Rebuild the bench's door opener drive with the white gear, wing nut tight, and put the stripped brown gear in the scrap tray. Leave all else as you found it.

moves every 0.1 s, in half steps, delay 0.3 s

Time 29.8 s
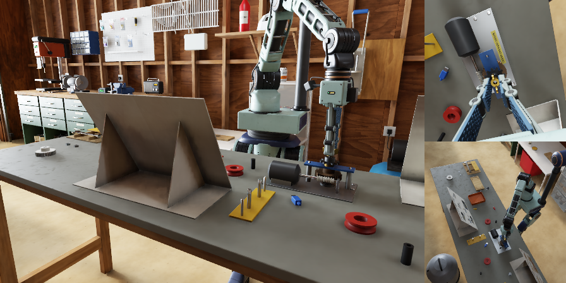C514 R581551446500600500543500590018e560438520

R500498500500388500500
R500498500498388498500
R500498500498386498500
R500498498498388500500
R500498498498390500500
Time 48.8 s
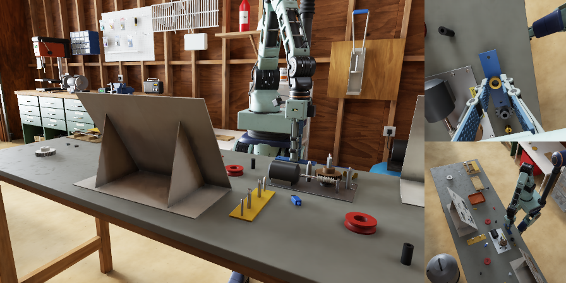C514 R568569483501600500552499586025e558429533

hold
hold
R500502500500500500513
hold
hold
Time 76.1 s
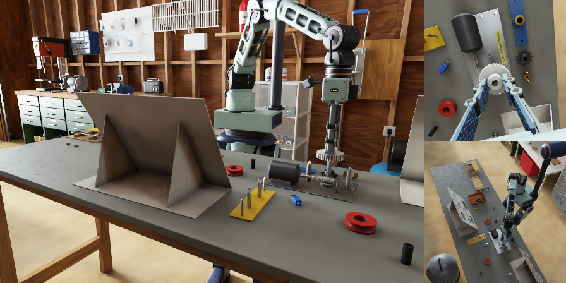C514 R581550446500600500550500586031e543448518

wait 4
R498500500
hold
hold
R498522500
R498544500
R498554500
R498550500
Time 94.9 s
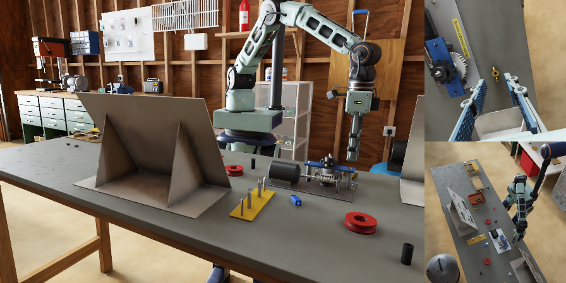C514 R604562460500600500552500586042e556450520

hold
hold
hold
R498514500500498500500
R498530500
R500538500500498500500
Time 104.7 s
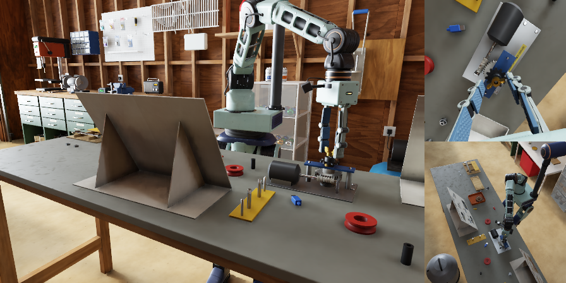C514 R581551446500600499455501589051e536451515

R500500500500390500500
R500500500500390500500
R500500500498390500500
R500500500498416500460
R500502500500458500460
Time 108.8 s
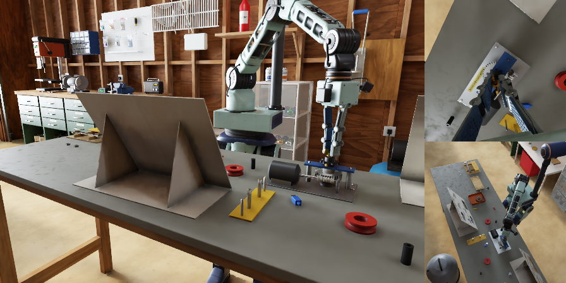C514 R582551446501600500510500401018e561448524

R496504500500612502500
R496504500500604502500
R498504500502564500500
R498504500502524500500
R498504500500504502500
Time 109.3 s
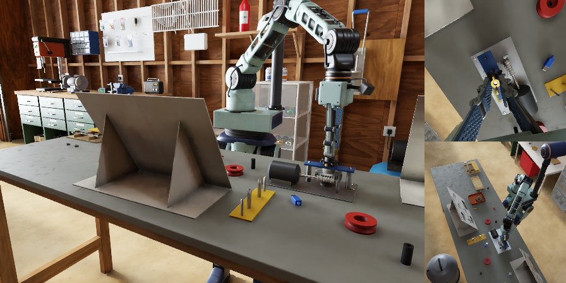C514 R582551445501600499420500440018e569449527

hold
hold
R498504502500500500533
hold
hold
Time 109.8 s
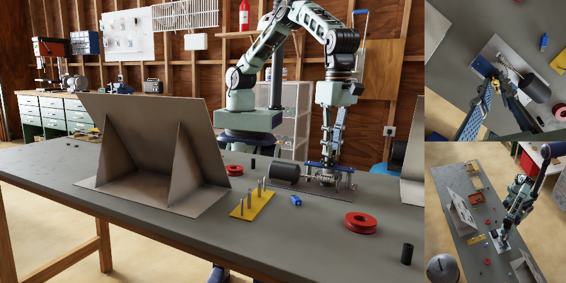C514 R582551445500600500409500458018e569450527

R500500500
hold
hold
R500500500500492500500
R500500500500452500500
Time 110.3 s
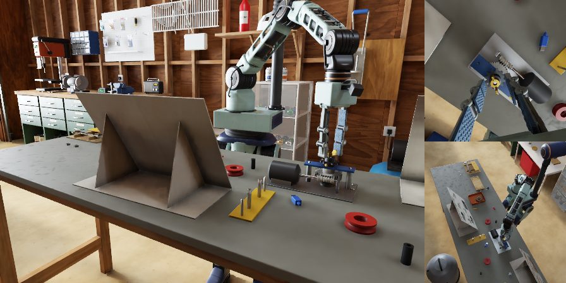C514 R581551446500600499409500458051e569450527

R500500500500410500500
R500500500500394500500
R500500500500390500500
R500500500500388500500
R500500498500390500500
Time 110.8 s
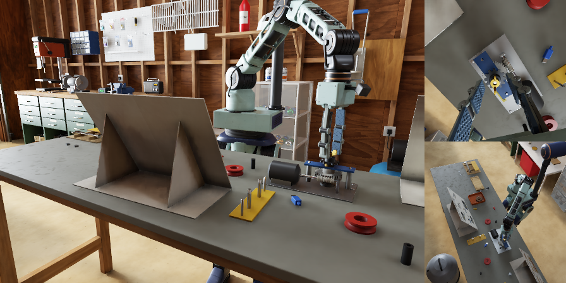C514 R581552446500600500437500422051e565449526

R500498498500390500500
R500498500500390500500
R500500500500390500500
R500500500500390500500
R500500500500388500500
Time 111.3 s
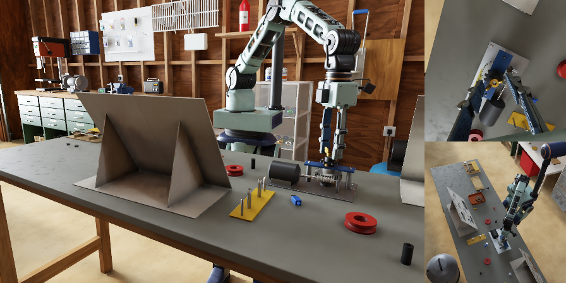C514 R581551445500600500536500407051e558447523

R500500500500390500500
R500500500500388500500
R500500500500388500500
R500500502500388500500
R500500500500388500500
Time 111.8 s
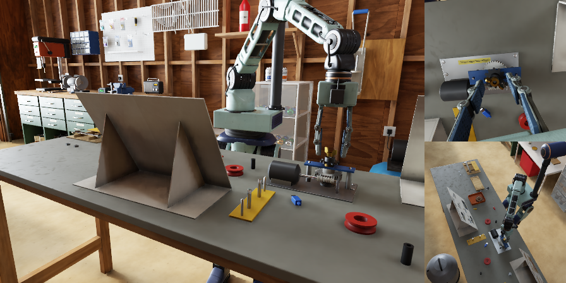C514 R581551445500600500599500483051e551447521

R500500500500390500500
R500500500500388500500
R500500500500388500500
R500500500500390500500
R500500500500388500500
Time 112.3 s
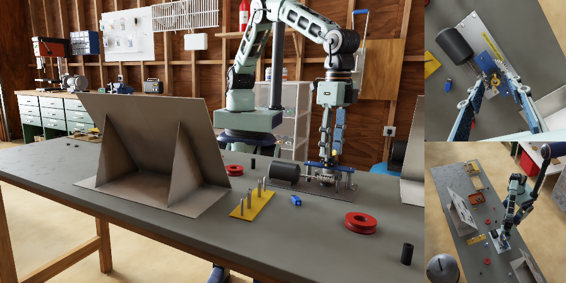C514 R581551445500600499563500577051e544448518

R500500500500388500500
R500500500500386500500
R500500500500388500500
R500500500500390500500
R500500500498388500500
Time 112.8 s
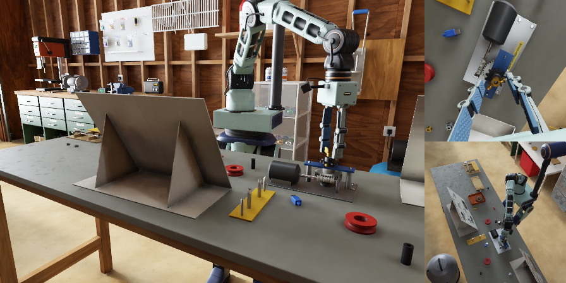C514 R581551445500600500465500594051e537451515

R502500500498388500500
R500500500500390500500
R500502500500388500500
R500500498500396500460
R500500500500436500460
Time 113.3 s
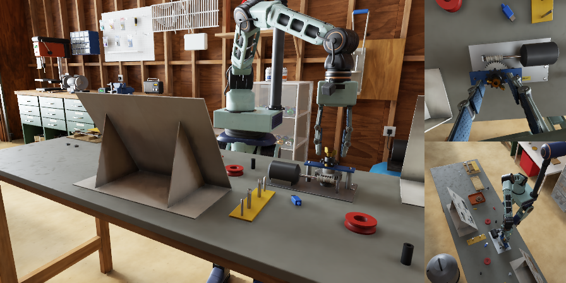C514 R581551446500600500401500516051e530455512

R500500500498478500460
R500500500500496500460
R500500500500500500500
hold
hold
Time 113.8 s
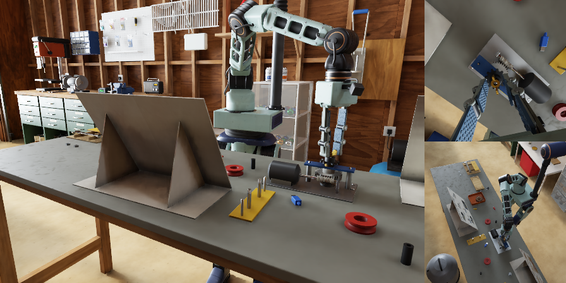C514 R581551446500600500410500457021e527457511

hold
hold
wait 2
R500500500500546500500
R500500500500594500500
R502500500500612500500
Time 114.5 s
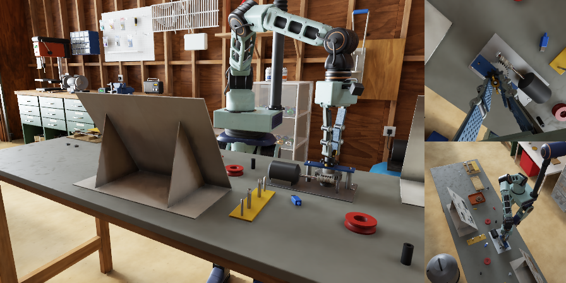C514 R581551446500600500410500457018e527457511

R502502500500610500500
R502502500500612500500
R502502500500612500500
R502502500500612498500
R504502498500612498500
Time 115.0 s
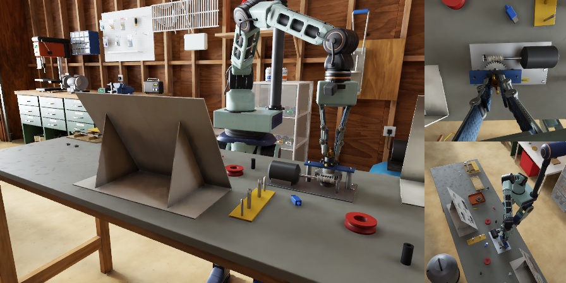C514 R581551446500600500414500550018e533453514

R504502498500612500500
R504502498500610500500
R504502498500610498500
R504502496500610498500
R504502496500610500500
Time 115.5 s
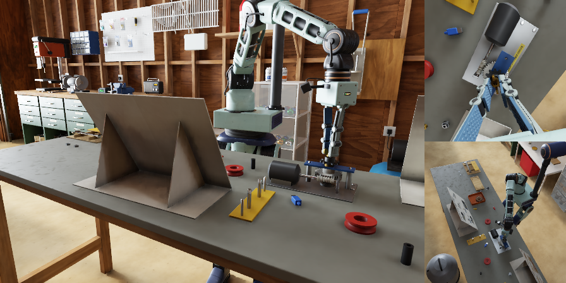C514 R581551446500600500501500600018e540449517

R504502496500612500500
R504502496500612500500
R502502496500612500500
R503502494498612500500
R503502494498610500500
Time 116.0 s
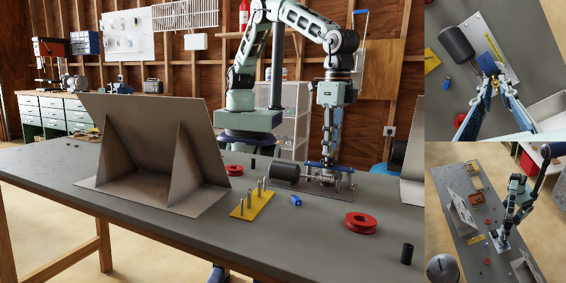C514 R581551446500600500587500550018e548448519

R501502494498614500500
R501502494498614500500
R501502494498612500500
R498504496498610500500
R498504496500612500500
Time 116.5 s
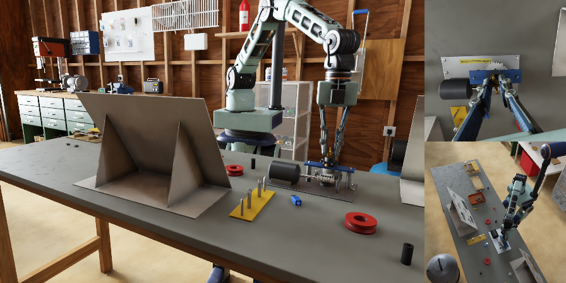C514 R581551446500600500586500449018e555447522

R498504496500610502500
R498504496500612502500
R498504498500612502500
R496504498500610502500
R496504498500612502500
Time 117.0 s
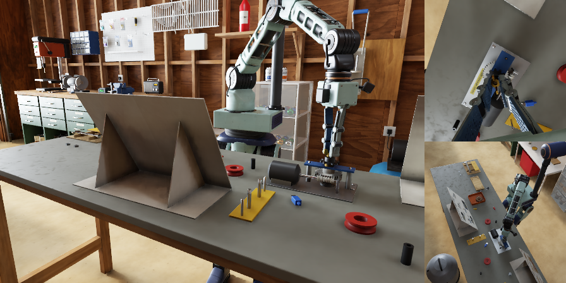C514 R582551446501600500499500400018e562448524

R496504498500612500500
R498504500500604500500
R498504500500564502500
R498504500502522502500
hold
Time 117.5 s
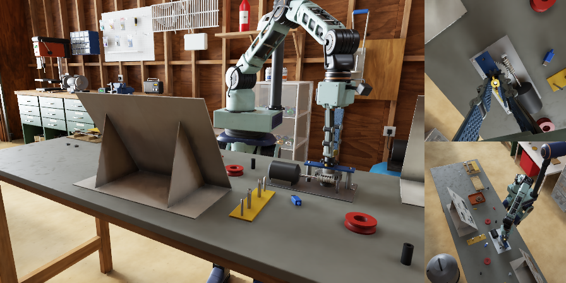C514 R581551445501600499414500448018e569449527

R498504500500500500500
hold
hold
R498504500500500500533
hold
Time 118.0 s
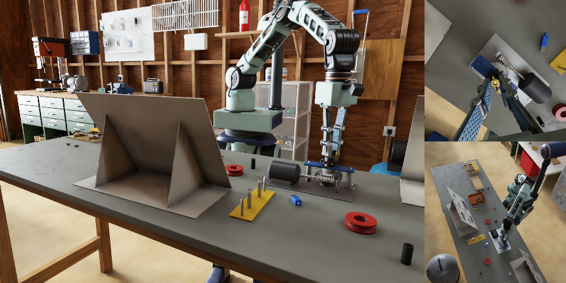C514 R581551445500600500409500457018e570450527

hold
hold
hold
hold
R500500500500492500500
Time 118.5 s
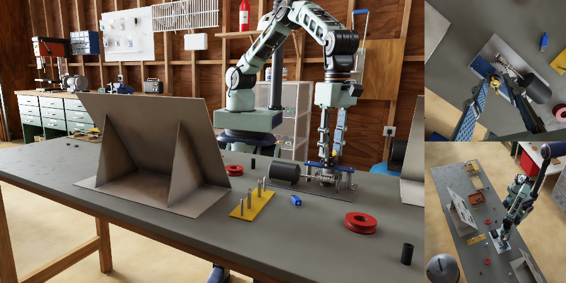C514 R581552445500600500409500458051e569450527

R500500500500452500500
R500500500500412500500
R500498500500392500500
R500498500500390500500
R500498500500390500500
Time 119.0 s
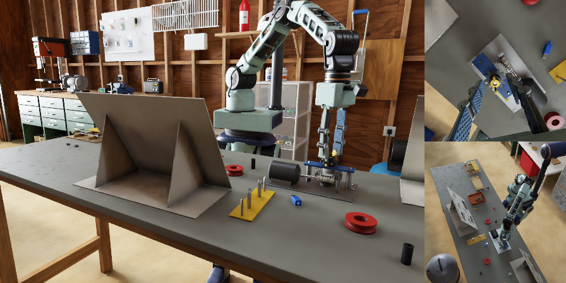C514 R581552445500600500429500429051e567449526

R502500500500388500500
R502500500500388500500
R500500500500388500500
R500500500498390500500
R500500500500390500500
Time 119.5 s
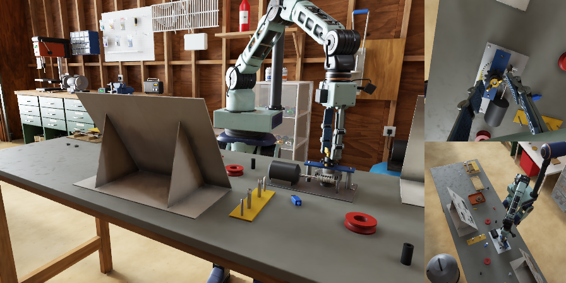C514 R581552446500600500526500403051e560448524

R500500500500390500500
R500500500500390500500
R500500500500388500500
R500500500500388500500
R500500500500390500500
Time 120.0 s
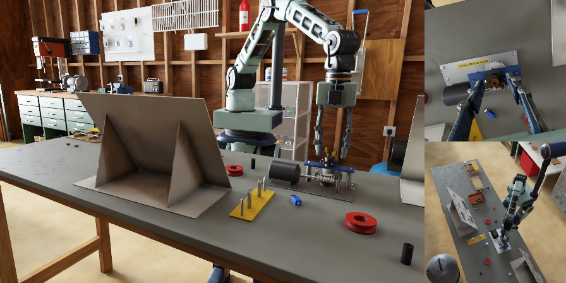C514 R581552445500600499596500473051e553447521

R500500500500390500500
R500500500500390500500
R500500500500388500500
R500500500500390500500
R500500500500390500500
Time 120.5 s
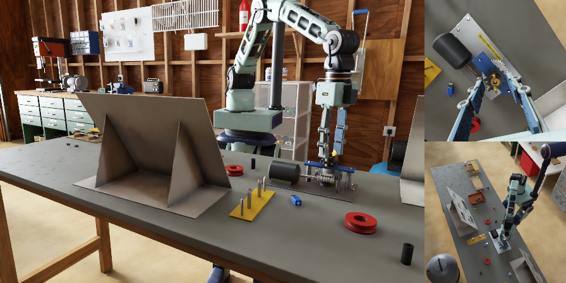C514 R581552445500600499571500570051e545448519

R500500500500390500500
R500500500500388500500
R500500500500388500500
R500500500498388500500
R500500500498390500500
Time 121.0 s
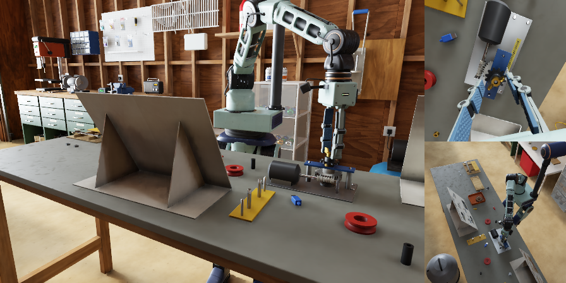C514 R581552445500600500475500597051e538451516

R500500500500390500500
R500500500500390500500
R500500500500390500500
R500500500498390500500
R500500498498396500460
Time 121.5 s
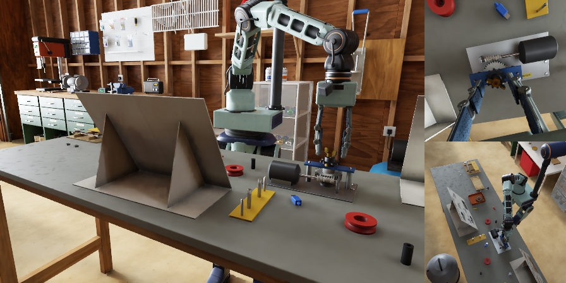C514 R581552445500600500403500526051e531454513

R500500500500436500460
R500500500500478500460
R502500500500496500460
hold
hold
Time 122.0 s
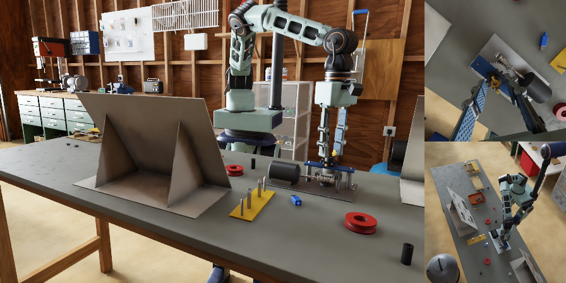C514 R581552445500600500409500458028e527457511

hold
hold
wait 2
R500500500500548500500
R500502500500594500500
R500502500500610500500
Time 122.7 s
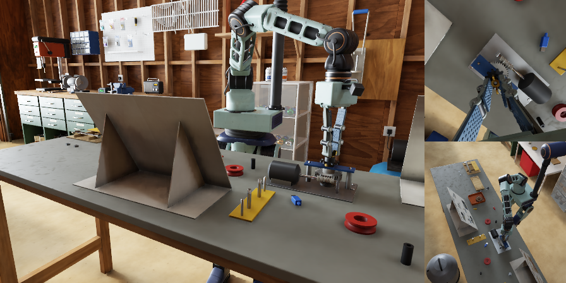C514 R581552445500600500410500457018e527457511

R502502500500612500500
R502502500500610500500
R502502500502612500500
R504502500502612500500
R504502500500610500500
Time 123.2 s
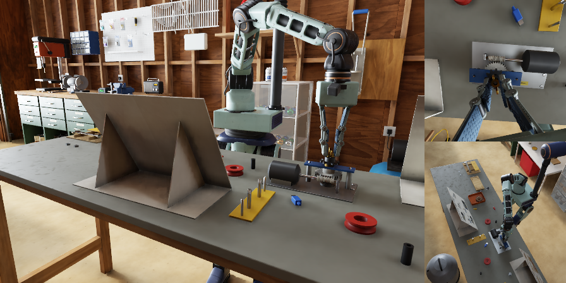C514 R581552445500600499409500541018e533453514

R504502500500612500500
R504502498500612500500
R504502498500612500500
R504502496500612500500
R504502496500610500500
